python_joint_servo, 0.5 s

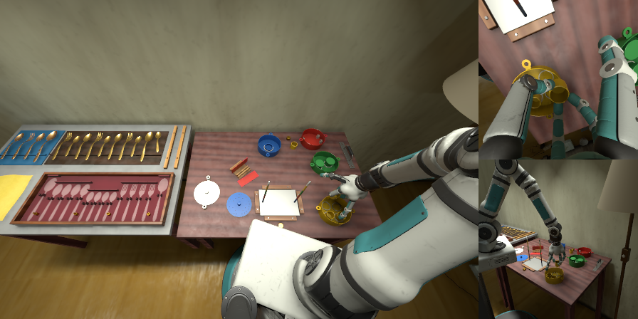R joints 23 20 134 24 27 13, 428 -103 107, 10 16 -98, 55 -83 -8, 31, tips 0 -23 147, 94 -30 143, 15 20 147, -14 19 147, -95 -31 142. Torso joints 655. Base. Camera 7 209 847, 51 17 -84, 32 -95 0
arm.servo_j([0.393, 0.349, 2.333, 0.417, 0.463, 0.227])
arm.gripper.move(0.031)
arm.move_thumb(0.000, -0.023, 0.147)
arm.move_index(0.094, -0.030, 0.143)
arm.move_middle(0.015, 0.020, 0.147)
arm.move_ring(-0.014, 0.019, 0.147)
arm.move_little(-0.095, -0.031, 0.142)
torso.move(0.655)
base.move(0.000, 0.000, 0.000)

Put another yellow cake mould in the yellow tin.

arm.servo_j([0.420, 0.359, 2.406, 0.500, 0.394, 0.194])
arm.gripper.move(0.017)
arm.move_thumb(0.000, -0.017, 0.144)
arm.move_middle(0.012, 0.015, 0.145)
arm.move_ring(-0.011, 0.015, 0.145)
arm.move_little(-0.094, -0.031, 0.143)
